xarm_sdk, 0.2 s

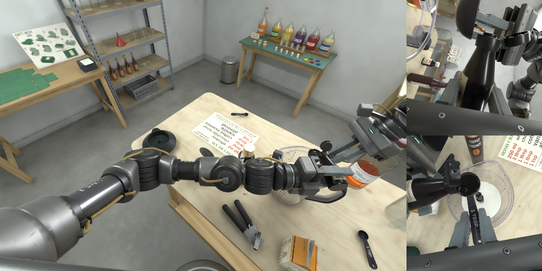R 457 -356 265, -3 47 -88, 100 2 -2, 17. L 374 -323 286, 7 -100 0, 3 0 100, 40. Base. Head 5 49. Camera 128 6 692, 66 6 -75, 9 -100 0
right.set_servo_cartesian([457.5, -355.8, 264.9, -178.6, -28.1, 90.2])
right.set_gripper_position(128)
left.set_servo_cartesian([374.4, -323.0, 285.7, 90.1, 1.6, 4.2])
left.set_gripper_position(310)
base.move(0.0, 0.0, 0.0)
head.move(4.9, 48.6)

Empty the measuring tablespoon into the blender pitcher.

right.set_servo_cartesian([457.4, -355.7, 265.0, -178.6, -28.2, 90.2])
right.set_gripper_position(100)
left.set_servo_cartesian([374.3, -323.1, 285.8, 90.2, 1.4, 4.2])
left.set_gripper_position(252)
